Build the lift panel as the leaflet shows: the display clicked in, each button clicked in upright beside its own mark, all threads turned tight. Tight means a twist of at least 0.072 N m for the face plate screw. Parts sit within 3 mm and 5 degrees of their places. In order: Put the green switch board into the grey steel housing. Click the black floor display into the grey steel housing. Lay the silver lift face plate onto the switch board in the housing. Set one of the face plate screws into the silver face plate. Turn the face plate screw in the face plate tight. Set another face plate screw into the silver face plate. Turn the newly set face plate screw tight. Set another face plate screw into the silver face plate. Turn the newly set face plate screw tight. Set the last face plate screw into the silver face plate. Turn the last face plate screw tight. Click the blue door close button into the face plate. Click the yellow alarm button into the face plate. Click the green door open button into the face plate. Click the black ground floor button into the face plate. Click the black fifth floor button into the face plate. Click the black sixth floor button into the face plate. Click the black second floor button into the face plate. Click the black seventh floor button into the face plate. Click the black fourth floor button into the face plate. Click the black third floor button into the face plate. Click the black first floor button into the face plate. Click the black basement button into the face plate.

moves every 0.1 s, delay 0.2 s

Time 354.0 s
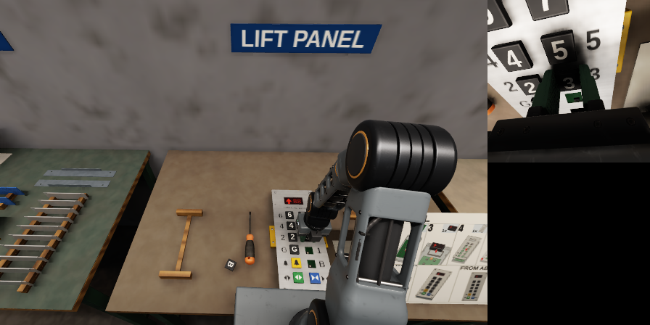C546 R560683330500600500600500496029e554555299

R500505500
hold
R500506501
hold
hold
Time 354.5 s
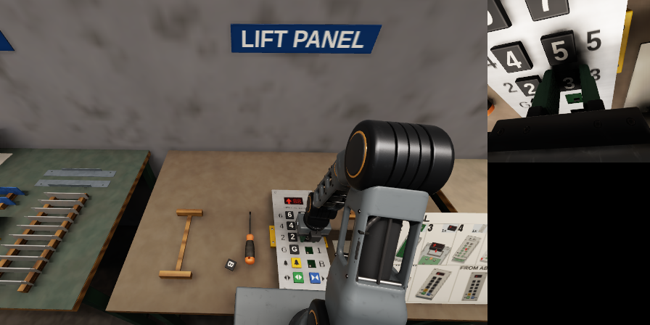C546 R560684331500600499600500496029e554555300

R501502500501499500510
R501500500501499500507
R501499500
hold
hold
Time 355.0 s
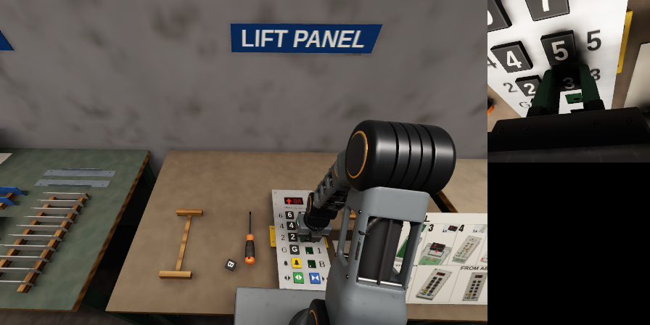C546 R560683330500600499600500496030e554555299

R500500500500500500500
hold
hold
R500490500
R502481501500501500500
